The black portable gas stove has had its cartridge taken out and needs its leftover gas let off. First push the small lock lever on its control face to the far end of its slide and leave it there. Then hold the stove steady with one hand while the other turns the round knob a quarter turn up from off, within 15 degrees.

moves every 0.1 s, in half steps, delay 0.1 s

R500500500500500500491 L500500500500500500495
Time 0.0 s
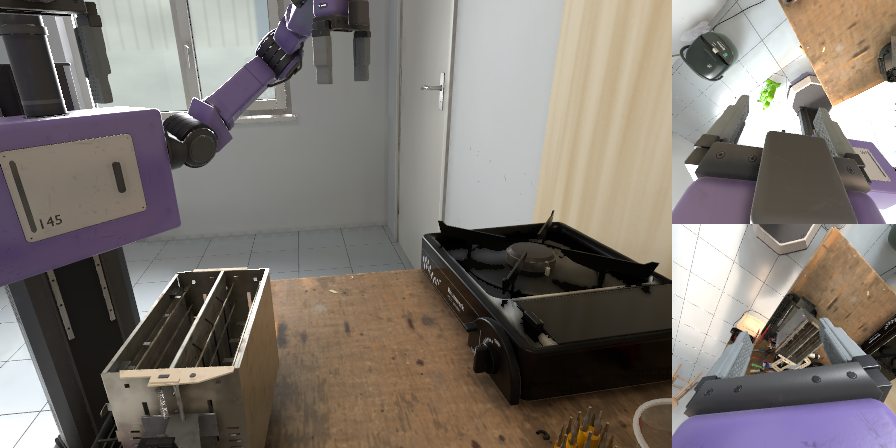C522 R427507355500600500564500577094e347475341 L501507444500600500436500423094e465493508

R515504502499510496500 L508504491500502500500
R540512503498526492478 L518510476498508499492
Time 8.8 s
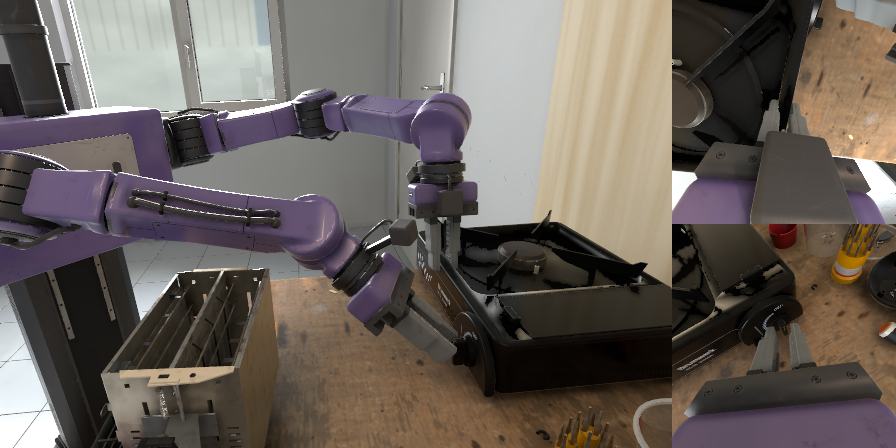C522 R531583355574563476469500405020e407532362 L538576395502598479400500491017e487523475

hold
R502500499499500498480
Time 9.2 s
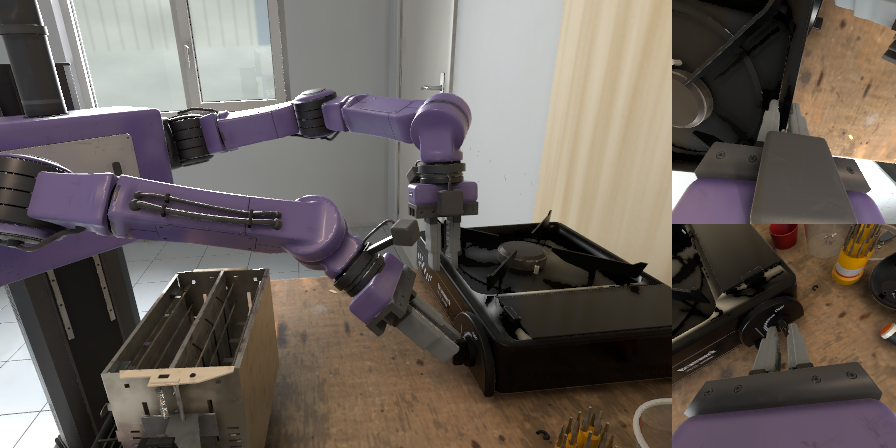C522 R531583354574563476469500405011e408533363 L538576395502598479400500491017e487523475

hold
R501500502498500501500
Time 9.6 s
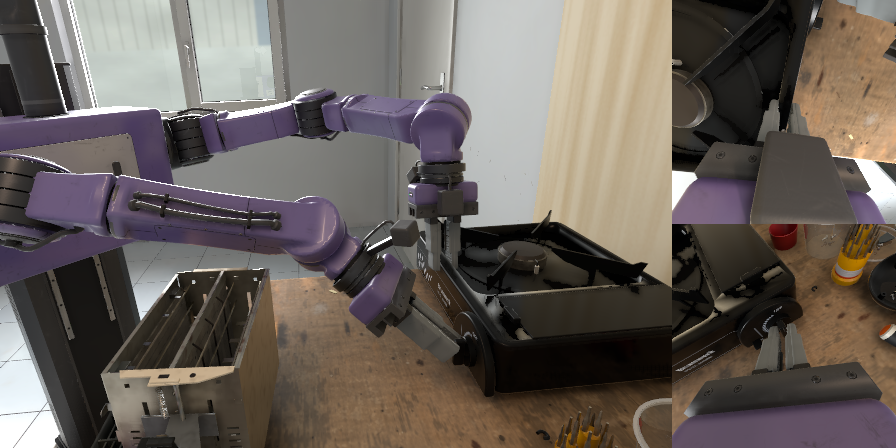C522 R531583354574562476470500405011e408533363 L538576395502598479400500491017e487523475

R499500502464486504500
R499500502456482507500
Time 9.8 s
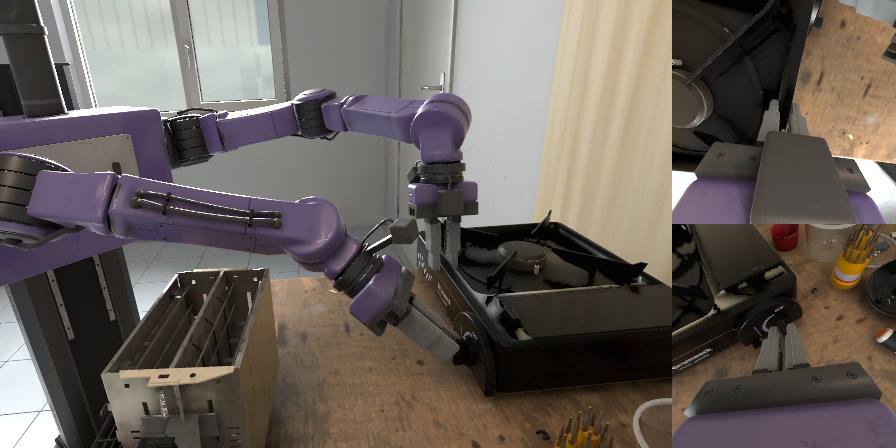C522 R531583354575561474472493404011e408533364 L538576395502598479400500491017e487523475

R499500502454480507500
R501500502453480510500
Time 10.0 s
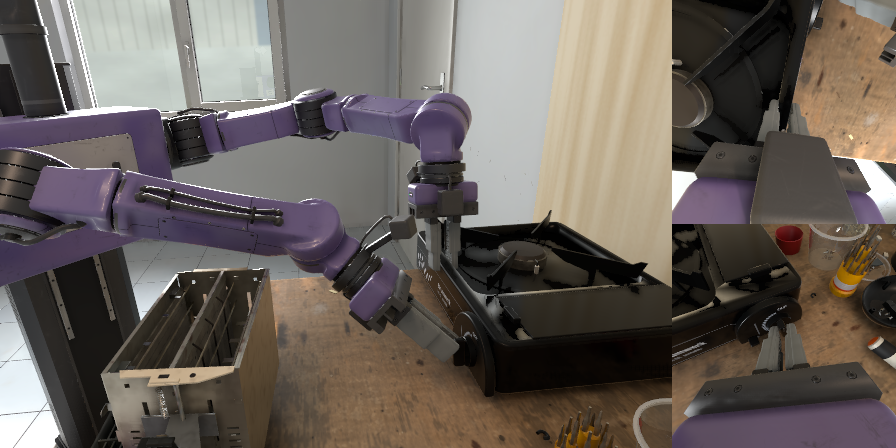C522 R531583354575559470477480405011e408532364 L538576395502598479400500491017e487523475

R501500502453480510500e502506508
R501500502453480510500
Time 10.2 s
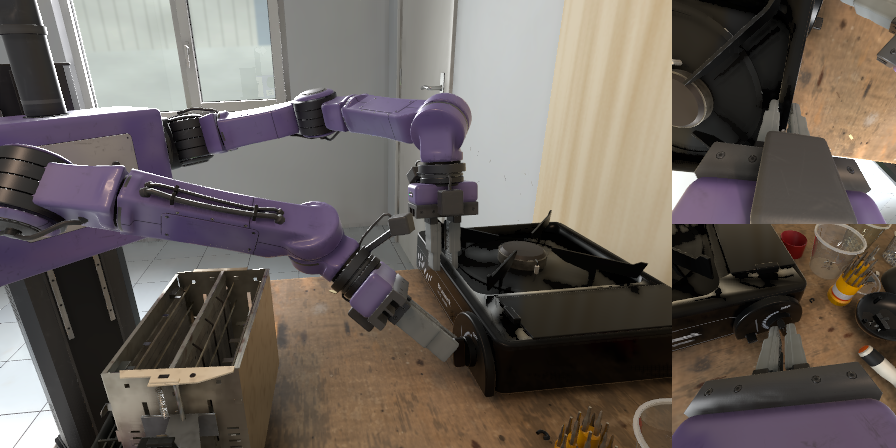C522 R531583354575556465484464408010e408531366 L538576395502598479400500491017e487523475

R502500499453478510500e502510501
R502500499453478511500e502514501
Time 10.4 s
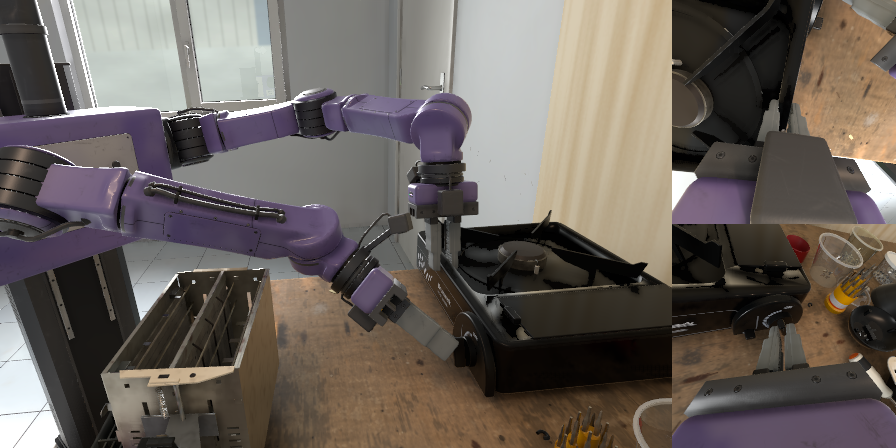C522 R531583354576554463489455411010e408532365 L538576395502598479400500491017e487523475

R502500499453480511500
R502500499453480511500e502516499
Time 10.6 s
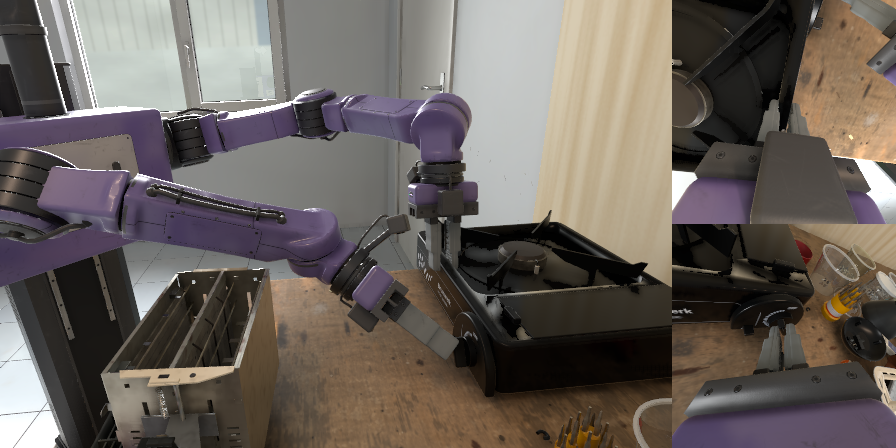C522 R531583354577551461496443418009e408532365 L538576395502598479400500491017e487523475

R502500499453480511500
R502498499453480511500e501514498
